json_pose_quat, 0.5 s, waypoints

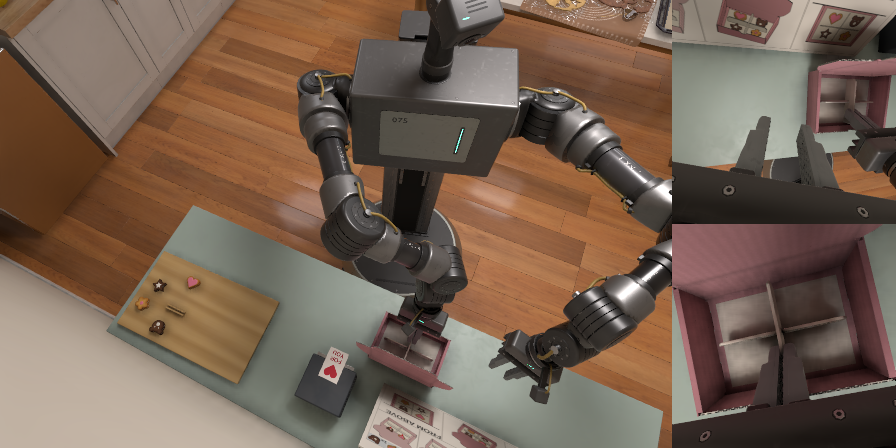R 535 37 43, 39 -12 -91, -29 -96 0, 2. L 601 221 183, 16 -33 -93, -46 -86 22, 28. Base. Camera 768 -51 1181, -42 -13 -90, -16 98 -7
{"right": {"position": [0.535, 0.037, 0.043], "rotation": [0.030, 0.968, -0.142, 0.206], "gripper": 0.002}, "left": {"position": [0.601, 0.221, 0.183], "rotation": [0.143, 0.957, -0.224, 0.115], "gripper": 0.028}, "base": [0.000, 0.000, 0.000]}

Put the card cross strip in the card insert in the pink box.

{"right": {"position": [0.534, 0.037, 0.030], "gripper": 0.016}}
